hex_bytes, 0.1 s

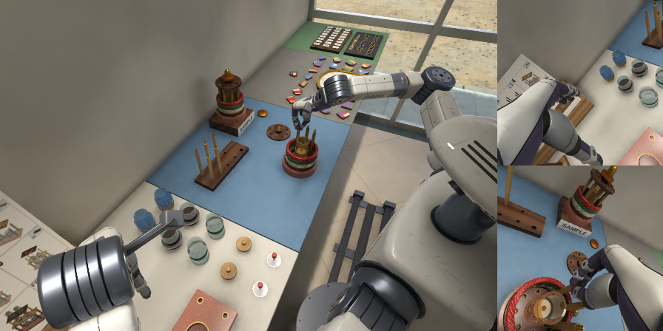R 171 616 753, -1 100 1, -62 -1 78, 0, tips 15 40 124, 23 51 125, 6 55 125, -10 40 60, -22 40 54. L -229 462 178, 0 100 0, 68 0 -73, 96, tips 15 12 123, 21 -106 124, 4 -106 125, -13 -107 122, -28 -104 102. Base. Camera 792, -2 74 67, 100 3 0

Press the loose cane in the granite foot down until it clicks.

800800800800800800FFF80080080080080080080080080080180B7EE7FE8037F1800800800800800800000800800800800800800800800800800800800800800800800800800
